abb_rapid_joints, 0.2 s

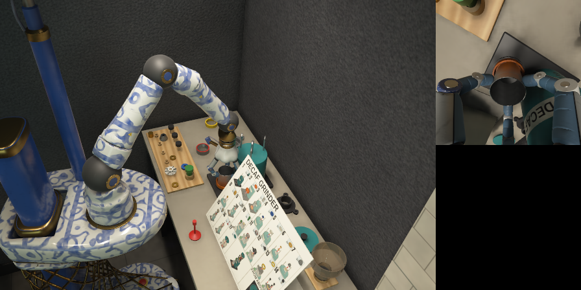R joints -45 40 -18 107 18 36 -1, 449 227 879, 0 -1 -100, 96 29 0, 52, tips 0 -35 140, 29 17 137, -29 17 137. Torso joints 575. Base. Camera 330 -799 1957, 6 74 -67, 100 -6 2
MoveAbsJ [-44.6,39.8,-17.7,107.1,18.1,36.0,-0.6], vmax, fine, tool0;
g_MoveTo 52.2;
Set_thumb [0.0,-35.1,139.7];
Set_index [29.2,16.8,136.9];
Set_middle [-29.2,16.5,136.6];
Set_torso [575.5];
Set_base [0.0,0.0,0.0];

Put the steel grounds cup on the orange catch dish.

MoveAbsJ [-44.8,39.8,-17.9,107.2,18.3,36.0,0.1], vmax, fine, tool0;
g_MoveTo 51.4;
Set_thumb [0.0,-36.1,140.7];
Set_index [29.2,16.8,137.9];
Set_middle [-29.2,16.5,137.6];
Set_base [0.0,0.2,0.0];
